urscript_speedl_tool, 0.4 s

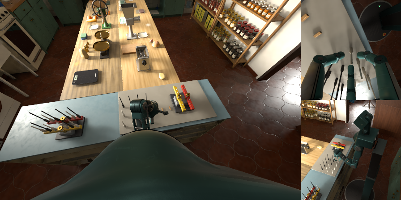R 0 678 292, 0 100 0, -75 0 -66, 38, tips 0 -28 153, 24 14 152, -24 14 152. Base. Camera 774, 0 85 53, 100 0 0

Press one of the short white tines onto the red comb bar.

speedl(in_tool([0.000, 0.000, 0.000, 0.00, 0.00, 0.00]), a=5)
rq_move(206)
set_thumb([0.000, 0.015, 0.001])
set_index([-0.011, -0.005, 0.000])
set_middle([0.011, -0.005, 0.000])
set_base([0.000, 0.000, 0.000])
